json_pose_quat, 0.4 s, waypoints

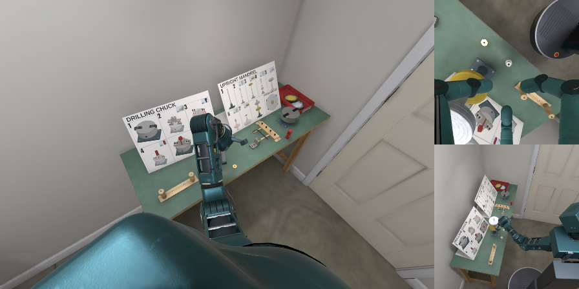R 388 358 197, 1 1 -100, -100 1 -1, 46, tips 0 -32 139, 27 16 137, -27 16 137. Base. Head 46 52. Camera 82 54 825, 42 44 -79, 72 -69 0
{"arm": {"position": [0.388, 0.358, 0.197], "rotation": [0.007, -0.703, 0.711, 0.000], "gripper": 0.046, "thumb": [0.000, -0.032, 0.139], "index": [0.027, 0.016, 0.137], "middle": [-0.027, 0.016, 0.137]}, "base": [0.000, 0.000, 0.000], "head": [0.806, 0.913]}

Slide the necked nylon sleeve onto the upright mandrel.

{"arm": {"position": [0.374, 0.360, 0.083], "rotation": [0.003, -0.708, 0.706, 0.000], "gripper": 0.044, "thumb": [0.000, -0.032, 0.137], "index": [0.025, 0.015, 0.136], "middle": [-0.026, 0.015, 0.136]}}
